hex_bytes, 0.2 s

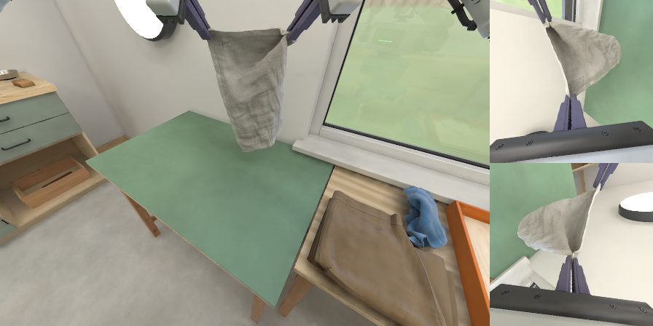R 123 44 552, -26 62 74, -20 -78 59, 4. L -100 44 552, 21 61 76, -17 79 -59, 3. Base. Head 0 41. Camera 531, 0 66 75, 100 0 0

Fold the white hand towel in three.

800800800800800800FFF800800800800800800FF9800800800800800
